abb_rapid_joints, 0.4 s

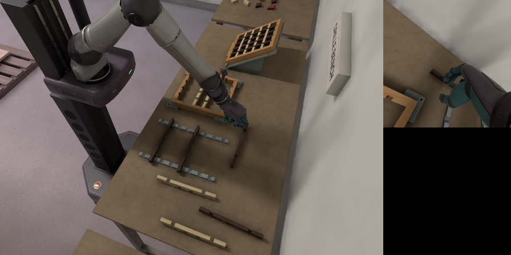R joints 5 51 21 100 65 -20 -67, 614 94 868, 1 0 -100, 100 -2 1, 32, tips 15 23 124, 24 71 125, 6 70 125, -10 40 66, -22 39 59. Torso joints 730. Base. Camera 680 -572 1697, -21 56 -80, 93 36 0
MoveAbsJ [5.5,51.3,20.7,100.0,65.3,-19.9,-66.6], vmax, fine, tool0;
g_MoveTo 32.1;
Set_thumb [15.0,23.1,124.3];
Set_index [23.8,70.5,125.0];
Set_middle [6.0,70.0,125.4];
Set_ring [-10.3,40.0,66.3];
Set_little [-21.8,38.6,58.9];
Set_torso [730.5];
Set_base [0.0,0.0,0.0];

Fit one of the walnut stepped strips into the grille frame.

MoveAbsJ [5.8,55.7,11.6,89.3,75.3,-8.9,-79.3], vmax, fine, tool0;
g_MoveTo 32.3;
Set_thumb [14.9,23.3,124.3];
Set_index [23.8,70.9,125.0];
Set_middle [6.0,69.9,125.5];
Set_ring [-10.4,40.0,66.3];
Set_little [-21.5,38.6,59.1];
Set_base [0.0,-0.1,0.0];
